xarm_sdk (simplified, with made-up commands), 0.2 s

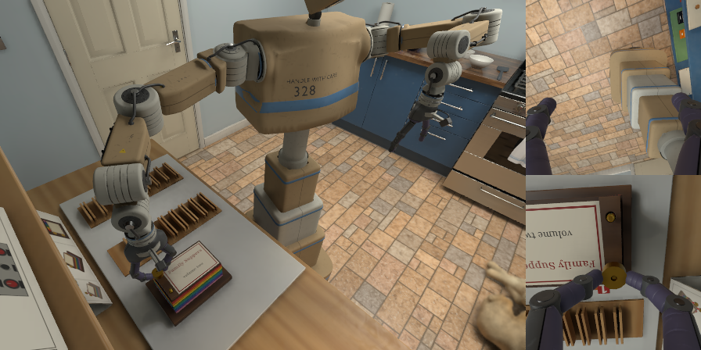R 322 -624 125, -1 0 -100, 20 -98 0, 21, tips 0 -18 146, 0 19 146. L 321 217 266, -3 -1 -100, 0 -100 1, 126, tips 0 72 146, 0 -71 147. Base. Camera 759 -580 786, -65 37 -67, 47 88 4
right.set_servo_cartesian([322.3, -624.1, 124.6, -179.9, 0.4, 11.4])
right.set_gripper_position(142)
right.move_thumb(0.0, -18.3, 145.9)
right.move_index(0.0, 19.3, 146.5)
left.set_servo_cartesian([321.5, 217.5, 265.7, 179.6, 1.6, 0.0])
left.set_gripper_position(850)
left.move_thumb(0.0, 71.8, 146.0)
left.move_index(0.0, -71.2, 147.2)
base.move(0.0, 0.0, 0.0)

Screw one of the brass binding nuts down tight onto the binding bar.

right.set_servo_cartesian([324.0, -623.5, 124.7, -180.0, 0.0, 15.4])
right.set_gripper_position(133)
right.move_thumb(0.0, -19.3, 145.9)
right.move_index(0.0, 20.3, 146.5)
left.set_servo_cartesian([321.5, 217.6, 265.6, 179.6, 1.6, 0.0])
left.move_thumb(0.0, 72.1, 146.0)
left.move_index(0.0, -71.1, 147.2)
base.move(0.0, -0.1, 0.0)
